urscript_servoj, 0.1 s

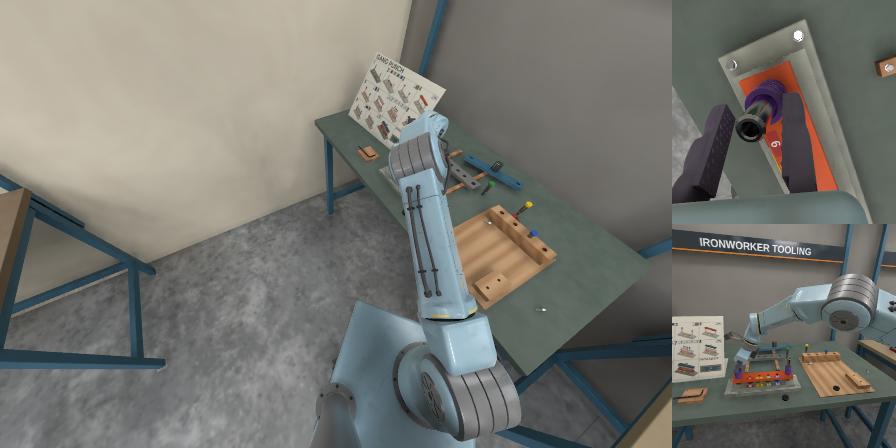R joints -32 65 -42 63 49 59 104, 767 214 103, 33 27 -90, 63 -78 0, 37. Torso joints 582. Camera 5 210 700, 51 20 -84, 36 -93 0
servoj([-0.5639, 1.1338, -0.7270, 1.0976, 0.8611, 1.0263, 1.8227])
rq_move(126)
set_torso([0.582])

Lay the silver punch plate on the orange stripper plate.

servoj([-0.5311, 1.1065, -0.7223, 1.0384, 0.7692, 1.1358, 1.7774])
rq_move(30)
